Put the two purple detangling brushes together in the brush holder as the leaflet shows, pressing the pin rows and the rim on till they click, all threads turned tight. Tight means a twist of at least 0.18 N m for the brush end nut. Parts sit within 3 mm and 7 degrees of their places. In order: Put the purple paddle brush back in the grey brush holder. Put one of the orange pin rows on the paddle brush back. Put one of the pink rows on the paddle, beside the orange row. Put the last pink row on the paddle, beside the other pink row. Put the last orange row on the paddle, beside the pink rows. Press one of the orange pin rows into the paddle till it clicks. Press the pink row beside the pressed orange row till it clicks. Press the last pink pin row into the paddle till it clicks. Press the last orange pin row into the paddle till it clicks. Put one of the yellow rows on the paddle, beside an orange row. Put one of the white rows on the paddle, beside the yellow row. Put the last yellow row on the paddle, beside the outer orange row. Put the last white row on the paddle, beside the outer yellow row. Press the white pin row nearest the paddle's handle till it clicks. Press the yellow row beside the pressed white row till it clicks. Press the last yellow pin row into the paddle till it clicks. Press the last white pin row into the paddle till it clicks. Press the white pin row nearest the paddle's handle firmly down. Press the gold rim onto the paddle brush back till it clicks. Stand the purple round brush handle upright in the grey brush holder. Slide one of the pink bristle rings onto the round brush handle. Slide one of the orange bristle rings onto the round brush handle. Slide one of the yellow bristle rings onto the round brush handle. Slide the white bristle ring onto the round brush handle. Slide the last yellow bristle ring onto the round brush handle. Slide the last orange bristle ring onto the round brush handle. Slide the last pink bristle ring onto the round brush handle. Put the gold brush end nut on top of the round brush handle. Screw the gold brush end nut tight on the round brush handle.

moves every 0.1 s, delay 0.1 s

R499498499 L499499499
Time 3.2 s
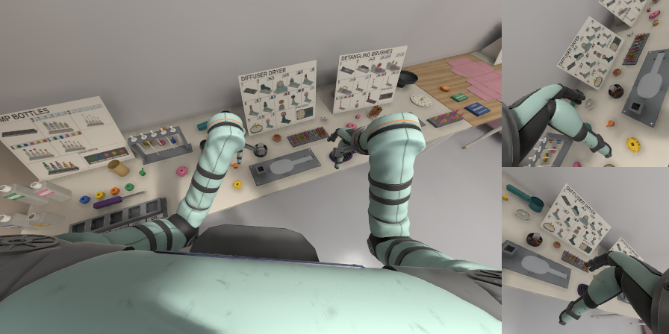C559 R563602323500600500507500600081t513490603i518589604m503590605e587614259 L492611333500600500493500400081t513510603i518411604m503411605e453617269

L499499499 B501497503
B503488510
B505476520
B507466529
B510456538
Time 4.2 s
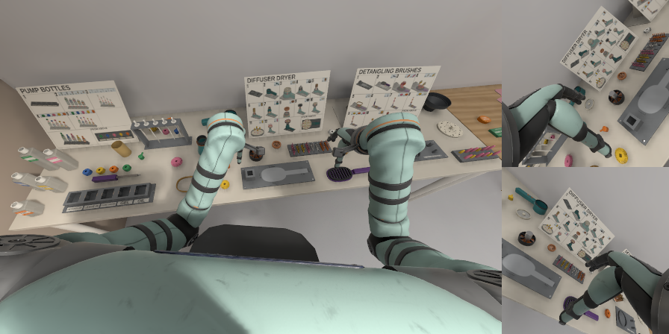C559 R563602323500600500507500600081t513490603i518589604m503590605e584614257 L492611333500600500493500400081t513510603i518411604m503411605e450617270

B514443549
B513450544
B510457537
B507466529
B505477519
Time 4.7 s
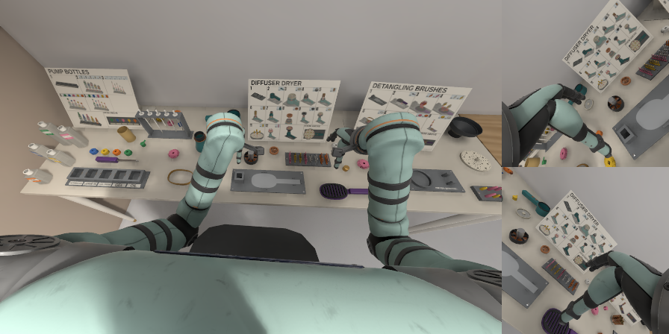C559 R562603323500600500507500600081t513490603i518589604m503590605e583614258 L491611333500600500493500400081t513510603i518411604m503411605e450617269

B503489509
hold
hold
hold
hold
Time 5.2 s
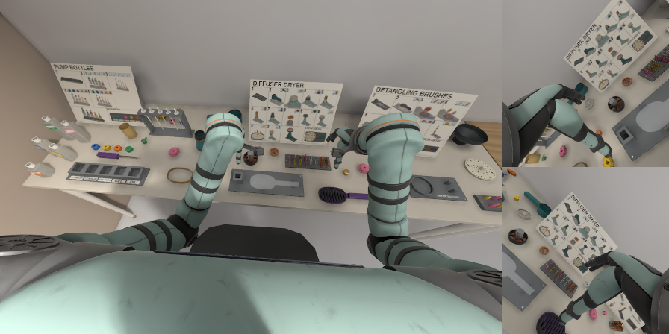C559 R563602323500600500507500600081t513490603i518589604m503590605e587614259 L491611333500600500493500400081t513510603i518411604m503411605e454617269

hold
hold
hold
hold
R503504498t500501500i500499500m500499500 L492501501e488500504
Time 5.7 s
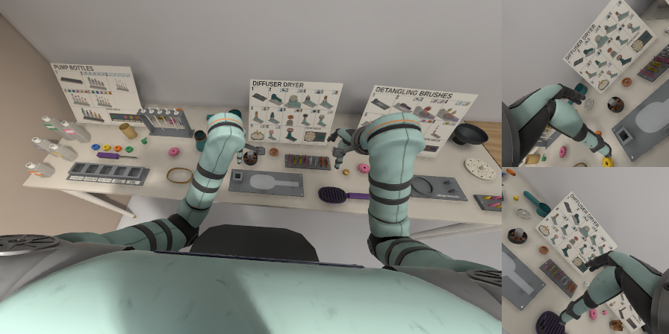C559 R563602323500600500507500600081t513490603i518589604m503590605e586614259 L492611333500600500493500400081t513510603i518411604m503411605e453617269

R510512497t500506501i500494501m500493500 L485505504e474500509
R519522496t500511501i500489501m500488500 L477509508e459498512
R526531496t500515501i500486501m500488500 L468513512e447495512
R530536495t500513500i500488500m500488500 L463515514500501500500e447493506
R532539494t500511500i500489500m500488500 L461516514e454494499
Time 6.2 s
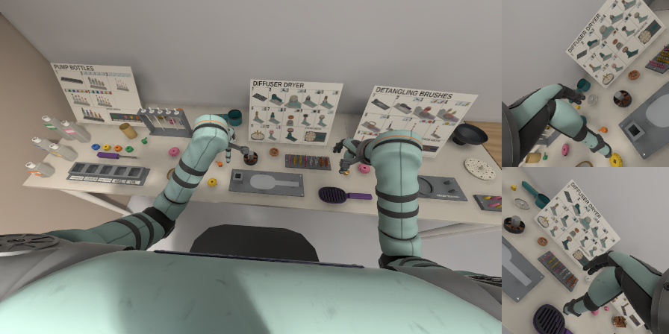C559 R573615322500600499507501600062t513502605i518576606m503577605e591616247 L480617337499600500493500400081t513510603i518411604m503411605e436616274

R533539494t500505500i500498500m500497500 L460516514e460493495
R533539494t501519498i500489499m500493499 L460516515499500499500e463493494
R534539495t500503500i500497500m500497500 L462515514
R533540495t501513498i500490499m500493499 L466515513
R533539494t500494500i500502500m500499500 L474511510
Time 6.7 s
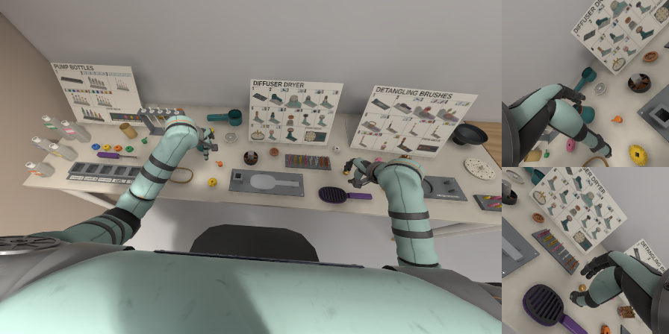C559 R592637320500600499506501600036t513517604i518564605m503567605e596614228 L459626346500600498492498400081t513510603i518411604m503411605e415612272

R533539494i500503500 L483506506501501500500
R532538495 L492502502
R529535495 L498499499500500500500
R522526496
R514516497
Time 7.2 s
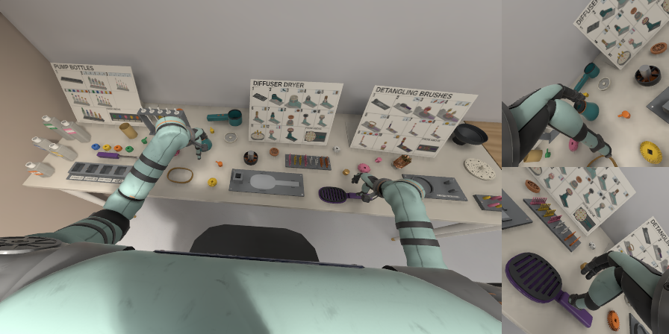C559 R609658317500600499506501600041t513513604i518566605m503566605e599612222 L453629348500600499492499400081t513510603i518411604m503411605e409610270

R506506498 L499499499
R501500499
hold
hold
hold
hold
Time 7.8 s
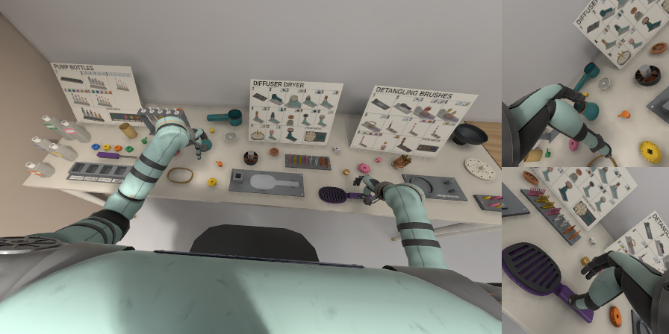C559 R612661317500600500507500600041t513512604i518567605m503566605e600612222 L453629348500600499492499400081t513510603i518411604m503411605e409610270

L500498499
R499497499 L500497499
hold
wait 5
R501505500
R502513500
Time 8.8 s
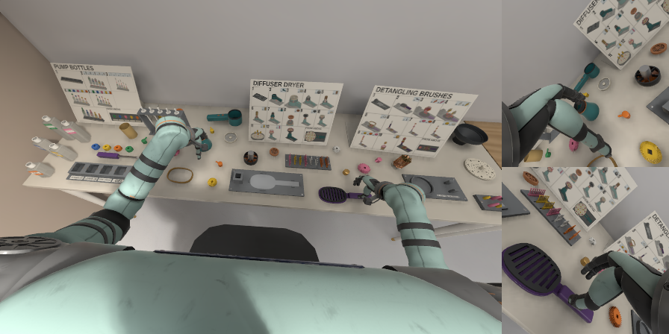C559 R612661317500600500507500600041t513512604i518567605m503566605e600612222 L453629348500600499492499400081t513510603i518411604m503411605e409610270

R503520499
R504524499501500499500
R503522499
R501517499
R500510499500500500500
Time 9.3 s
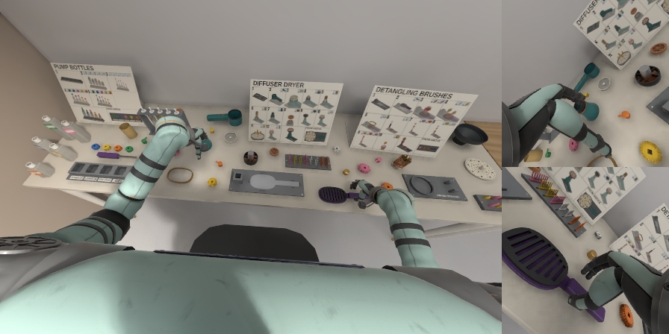C559 R613672317500600500506500600041t513512604i518567605m503566605e598613224 L453629348500600499492499400081t513510603i518411604m503411605e409610270

R500505499
hold
R499499499
hold
hold
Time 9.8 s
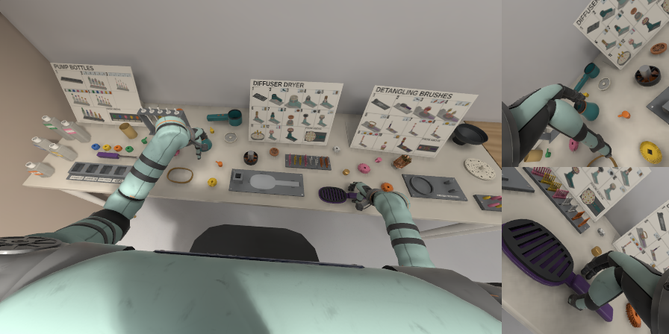C559 R613676317500600500506500600041t513512604i518567605m503566605e598613225 L453629348500600499492499400081t513510603i518411604m503411605e409610270

Rt500503500i500497500m500498500
Rt500506500i500495500m500496500
Ri500495500m500496500
Ri500495500m500496500
Rt500503500i500495500m500496500
Rt500503500i500495500m500496500
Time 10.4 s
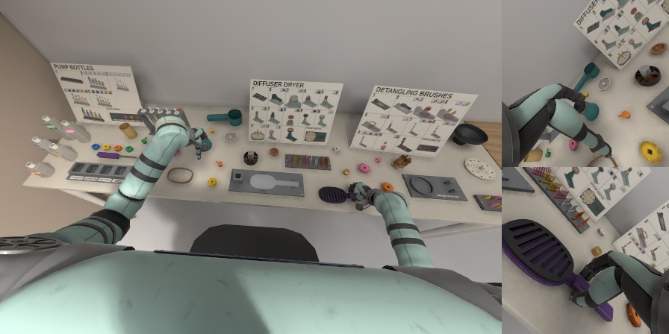C559 R613676317500600500506500600031t513518604i518561605m504561605e598613225 L453629348500600499492499400081t513510603i518411604m503411605e409610270

Ri500495500m500496500
Rt499503500i500495500m500496500
Rt499503500i500499500m500496500
Rt500499500m500496500
Rt500501500i500498499m500501500
Rt501515496i499488496m500496498
Rt503530489i499480493m500492497
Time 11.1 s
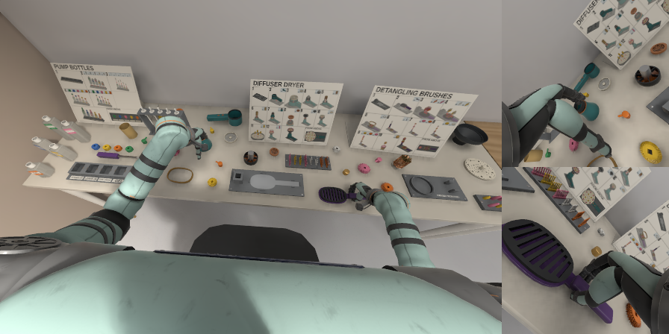C559 R613676317500600500506500600024t513519604i518556605m504556605e598613225 L453629348500600499492499400081t513510603i518411604m503411605e409610270

Rt504538482i499475489m500488495
hold
Ri499474488m501488495
hold
hold
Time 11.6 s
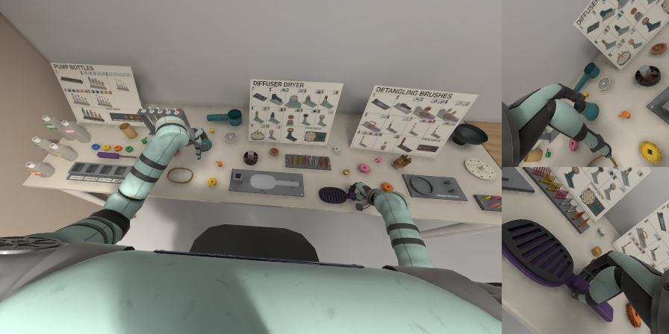C559 R613676317500600500507500600020t512522604i518554605m504555605e598613225 L453629348500600499492499400081t513510603i518411604m503411605e409610270

hold
R500492499e498500499
R499484500
R493477501
R485475502
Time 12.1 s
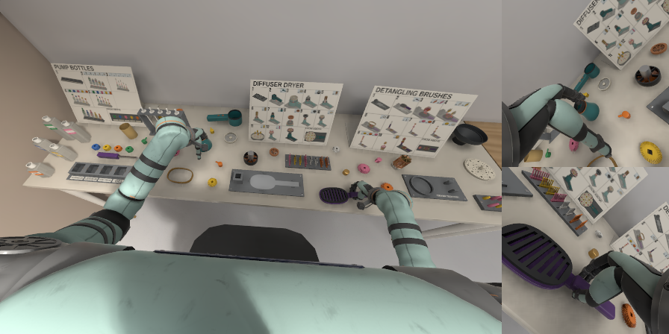C559 R613672317500600500507500600020t512522604i518554605m504555605e597614224 L453629348500600499492499400081t513510603i518411604m503411605e409610270

R473480504
R461488507500501500500t507537482i498475489m500487495
R453494509
R449497509
R448498510500500501500
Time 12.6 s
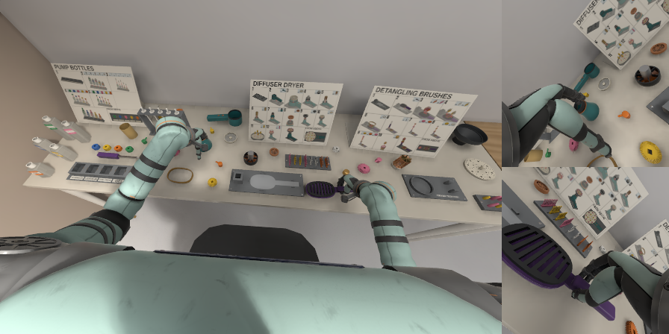C559 R594665321501600500507500600020t513522604i518554605m504555605e589617224 L453629348500600499492499400081t513510603i518411604m503411605e409610270

R448498510
R448498509e476508511
R449498509e486504512
R449498510e494502516
R449498509e498500519
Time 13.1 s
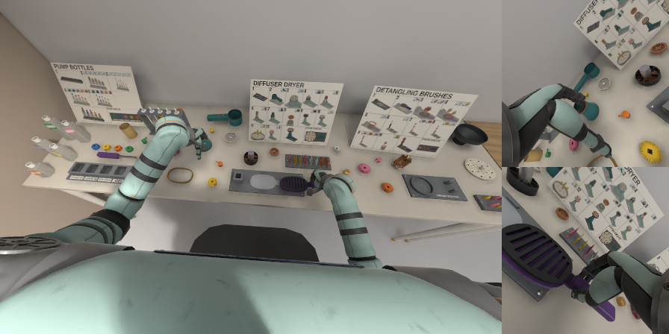C559 R565665327500600500508500600020t513522604i518554605m504555605e576622230 L453629348500600499492499400081t513510603i518411604m503411605e409610270

R449499509e499499523
R450499509500500501500e498498526
R458501507e499498526
R468504505e500498522
R481506503e499498514
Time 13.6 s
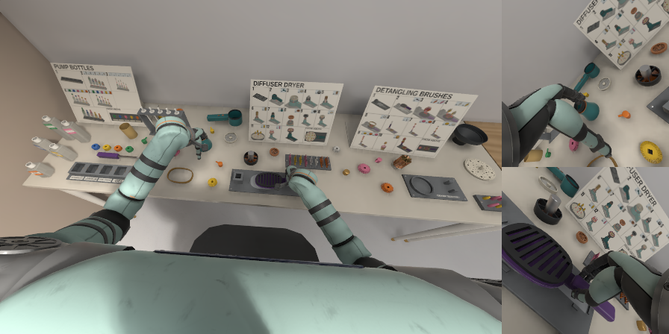C559 R540666331500600500508500600020t513522604i518554605m504555605e574622242 L453629348500600499492499400081t513510603i518411604m503411605e409610270

R492506501e498499506
R497502499e499500502
hold
R501499499
hold
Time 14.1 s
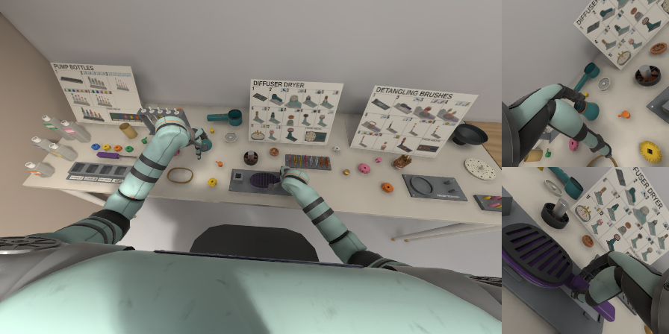C559 R536668332500600500508500600020t513522604i518554605m504555605e573621246 L453629348500600499492499400081t513510603i518411604m503411605e409610270

L500499499
hold
hold
hold
hold
hold
R501499499
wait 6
R500500499500501501500
R500502499501501502500
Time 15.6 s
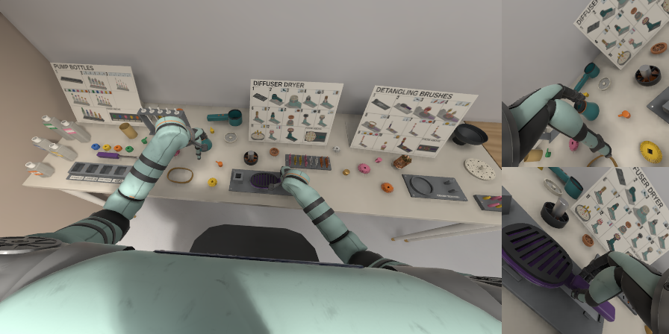C559 R536669332500600500508500600020t513522604i518554605m504555605e574621246 L453629348500600499492499400081t513510603i518411604m503411605e409610270

R500505500501502502500
R499507500501502503500
R499506500
R500506499
R500504499
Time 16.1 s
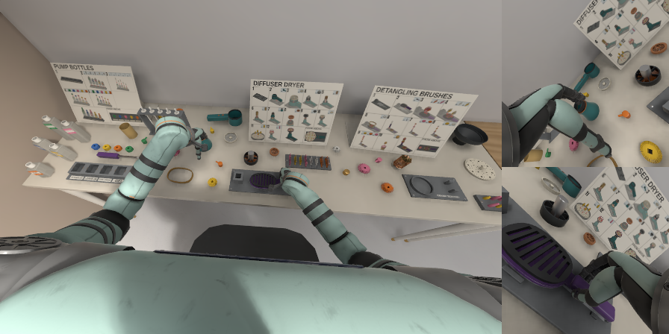C559 R536672332496600501510499599020t513522604i518554605m504555605e573621245 L453629348500600499492499400081t513510603i518411604m503411605e409610270

R501502499
hold
hold
hold
R501499499
R501496499i498474488m500489496
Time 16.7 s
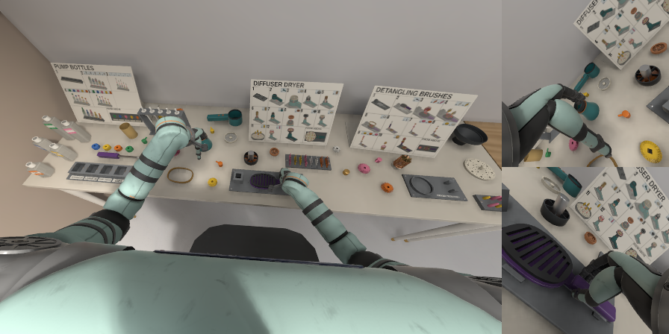C559 R536673333496600502510499599020t513522604i518554605m504554605e574621246 L453629348500600499492499400081t513510603i518411604m503411605e409610270

R500493499
R500492499
R500494499
hold
hold
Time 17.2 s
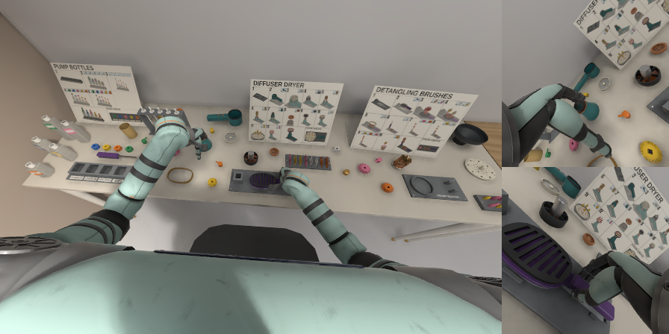C559 R536671333496600501510499599020t513522604i519554605m504555605e573621245 L453629348500600499492499400081t513510603i518411604m503411605e409610270

hold
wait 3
R500500499501501500500
R500502499
R500503499500501500500
R500504499500501500500
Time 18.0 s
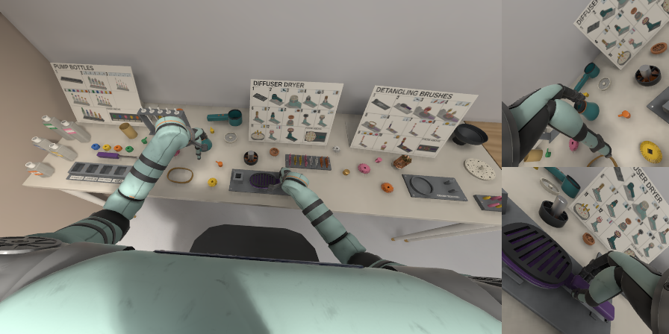C559 R535672333496600502511498599020t513522604i519554606m504555605e573621245 L453629348500600499492499400081t513510603i518411604m503411605e409610270

R501503500
R501502499
Rt507537481m500488495
hold
hold
R500497499
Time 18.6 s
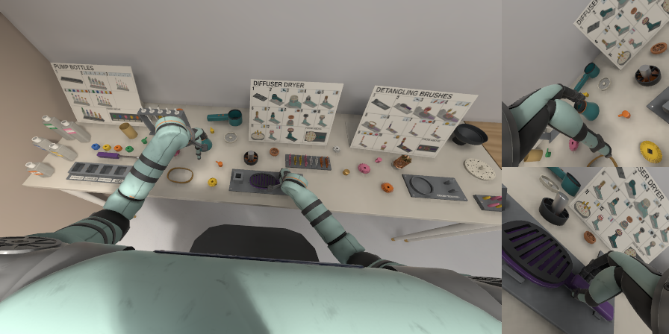C559 R536674333496600502512498599020t514522604i519554606m504555605e573622245 L453629348500600499492499400081t513510603i518411604m503411605e409610270

R500494499
R500492499
R500492499
R500494499
hold
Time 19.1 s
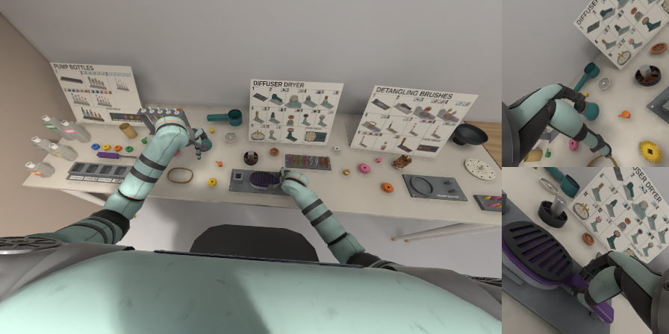C559 R535671333496600502512498599019t515522604i519554606m504554605e572622244 L453629348500600499492499400081t513510603i518411604m503411605e409610270

hold
hold
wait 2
R501500499501498500500t503536482i497473487
R502501499501496499500
R502503500501495499500
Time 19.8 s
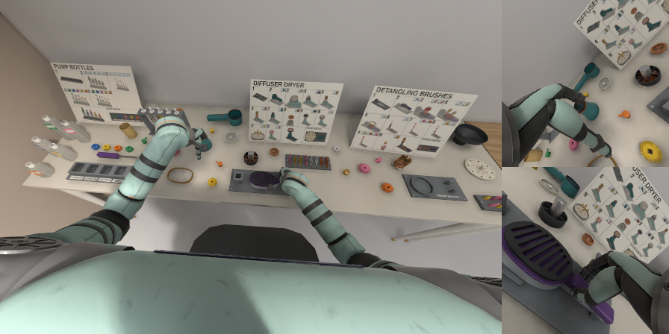C559 R536671333496600502511498599019t516522604i519554606m504554605e573622244 L453629348500600499492499400081t513510603i518411604m503411605e409610270

R501505500501496500500
R501504500
R501503499
hold
hold
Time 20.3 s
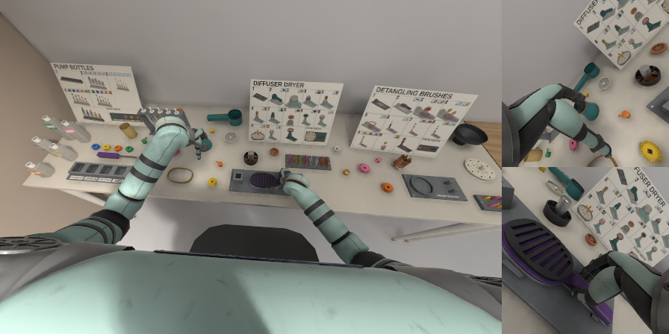C559 R536673333497600504506497600019t515522604i519554606m504554605e575621245 L453629348500600499492499400081t513510603i518411604m503411605e409610270

hold
R500499499
R500498499
R500497499500499499500e503499503
R499497498
